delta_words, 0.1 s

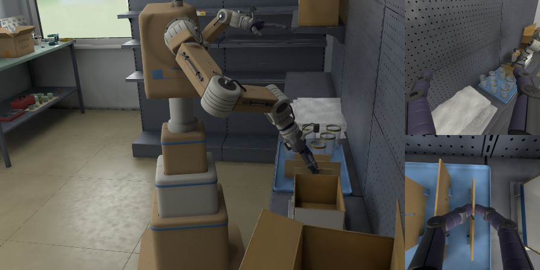R 340 651 1236, 53 84 -12, -22 0 -98, 0, tips 0 -6 145, 0 7 146. L 292 298 1868, 58 13 -80, -81 11 -57, 126, tips 0 75 146, 0 -74 147. Base. Camera 723, -2 38 92, 100 5 0

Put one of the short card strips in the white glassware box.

R up 2t500521488i500469480 L right 0 B500500500
